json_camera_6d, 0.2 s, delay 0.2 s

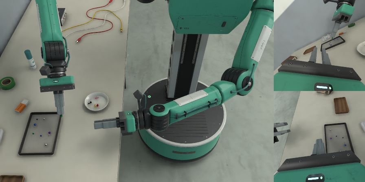R -270 71 935, 9 99 6, -99 10 -8, 0. L -131 113 885, -99 10 -9, -11 -14 98, 18. Camera 830, 0 -67 -75
{"right": {"position": [-0.270, 0.071, 0.935], "rotation": [0.088, 0.053, -0.995, -0.992, 0.095, -0.083], "gripper": 0.000}, "left": {"position": [-0.131, 0.113, 0.885], "rotation": [-0.089, -0.985, -0.150, -0.108, -0.140, 0.984], "gripper": 0.018}}

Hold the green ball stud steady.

{"right": {"position": [-0.198, 0.077, 0.884], "rotation": [0.121, 0.134, -0.984, -0.988, 0.116, -0.106], "gripper": 0.000}, "left": {"position": [-0.131, 0.112, 0.886], "rotation": [-0.090, -0.985, -0.150, -0.108, -0.140, 0.984], "gripper": 0.018}}
